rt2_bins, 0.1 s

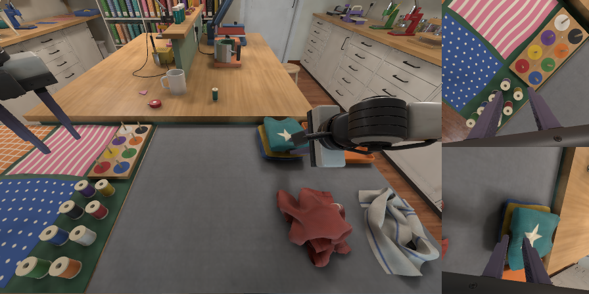R 502 -226 903, 60 1 -80, 80 1 60, 28. L 423 368 1000, 0 0 -100, 77 -64 0, 49. Base. Head 0 46. Camera 151 0 1257, 70 0 -72, 0 -100 0

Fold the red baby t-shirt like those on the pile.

0 123 128 133 128 135 128 200 128 128 128 128 128 128 157 128 128 128 128 128
